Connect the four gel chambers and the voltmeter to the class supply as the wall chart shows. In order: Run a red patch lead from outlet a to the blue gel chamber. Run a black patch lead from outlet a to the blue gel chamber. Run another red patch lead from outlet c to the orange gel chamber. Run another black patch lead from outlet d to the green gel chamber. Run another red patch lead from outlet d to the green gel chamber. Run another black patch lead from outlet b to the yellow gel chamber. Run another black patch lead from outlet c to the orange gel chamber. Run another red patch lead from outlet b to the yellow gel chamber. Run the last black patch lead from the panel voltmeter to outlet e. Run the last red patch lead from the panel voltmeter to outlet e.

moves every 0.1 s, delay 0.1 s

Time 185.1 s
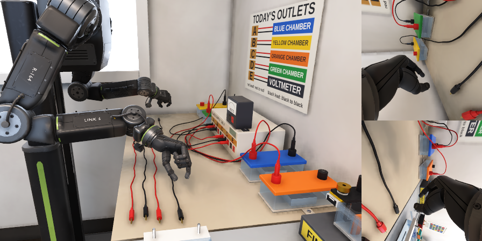C518 R500586393522564427597496525008t513524604i513555605m506537562r492534555l482533550e398549395 L475584573491569572402508480009t513476604i513445605m506464562r492467556l482467550e383554538

R498519479 L484522497
R499513489500504500500 L492514498502500502500
L496508499
R500503498 L498504500500500501500
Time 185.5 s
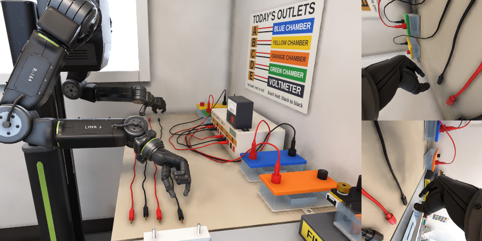C518 R499592385515564425599496516008t513524604i513555605m506537562r492534555l482533550e398550396 L470591572489564576402504482009t513476604i513445605m506464562r492467556l482467550e378552536

R500501499
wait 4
R500500501 L501500501
hold
L501501502
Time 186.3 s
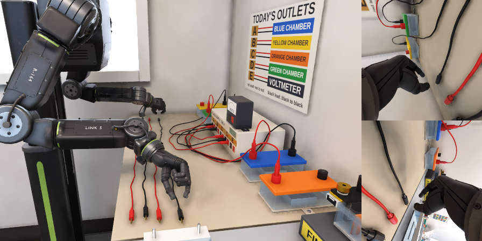C518 R499592385515564425599496516008t513524604i513555605m506537562r492534555l482533550e398550397 L470592572488564576402504482009t513476604i513445605m506464562r492467556l482467550e378552536

R500500501
hold
hold
hold
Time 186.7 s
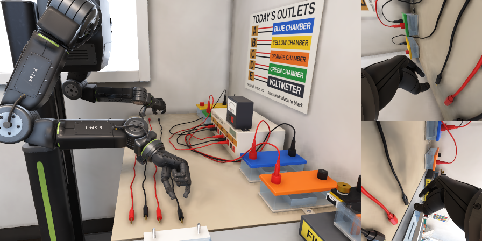C518 R499592385515564425599496516008t513524604i513555605m506537562r492534555l482533550e398550397 L470592572488564576402504482009t513476604i513445605m506464562r492467556l482467550e378552536

R500512500 L500512499
R501523501 L499523499500501500500
R501527501 L499528499
R500523501 L499525500
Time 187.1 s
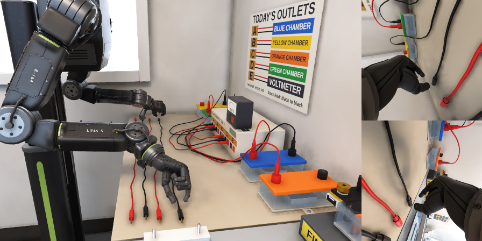C518 R499597385515564425599496516008t513524604i513555605m506537562r492534555l482533550e399551398 L470596572489564576402504482009t513476604i513445605m506464562r492467556l482467550e378553536

R500516500 L500517500500501500500
R500510500 L500510500
hold
L500502500
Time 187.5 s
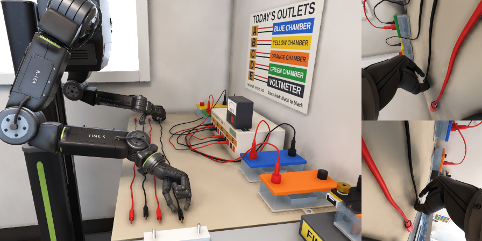C518 R499602385515564425599496516008t513524604i513555605m506537562r492534555l482533550e400552400 L470602572489564576401504483009t513476604i513445605m506464562r492467556l482467550e379553535

hold
Rt500499501
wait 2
Rt501504500i500496500 L500500501t500496500i500504500
R499500499t501506500 L500500502
Ri500496500 Lt500496500i500504500
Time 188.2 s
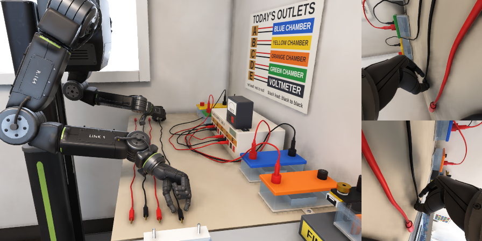C518 R499602386515564425599496516008t512524605i513554605m506537562r492534555l482533550e400552400 L470602572490564576401504483008t512475604i513446605m506464562r492467556l482467550e379553535

Rt501505500i501496500 Lt501496500i501505500
Rt500502499i500497500 Lt500496500
Rt501506498i501496499m500500499 Lt501498499
R500497500t501507498i501494498m500500497r500500498l500500498 L500497500t501494498i501506498m500500498r500500498l500500499
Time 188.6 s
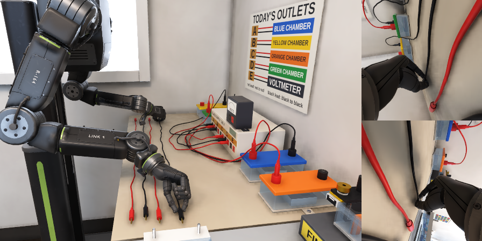C518 R499602385515564425599496516001t512530605i513550605m506537562r492534555l482533550e400552400 L470602572490564576401504483001t512471604i514451606m506464563r492467556l482467550e379553535

R500495500t501505499i501496499 L499494500i501506497m500500497l501500498
R500495500i500496499m500500497r500500497 Lt501492498i501508497r500500497
Rt500505499m500500497l500500498 Lt500494499i500505499m500500497l501500498
R500498500i500494498r500500498 L500499500t500495499i500503499m500500497r500500498l500500498
